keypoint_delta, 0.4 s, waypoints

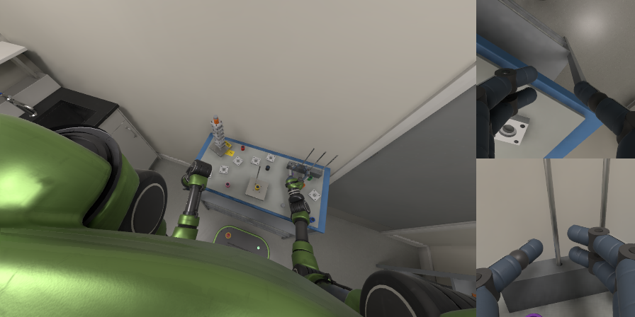R 359 810 399, 50 0 87, 87 0 -50, 24, tips 0 -21 146, 12 20 147, -12 20 146. L -232 852 287, 0 100 0, -99 0 -17, 35, tips 0 27 145, 12 -25 147, -12 -25 147. Base. Camera 910, 0 87 49, 100 0 0

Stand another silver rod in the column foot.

R512500519496500503504501499t500500500i500500500m500500500 L500500500496500500505500501t500500500i500500501m500500501 B500500500
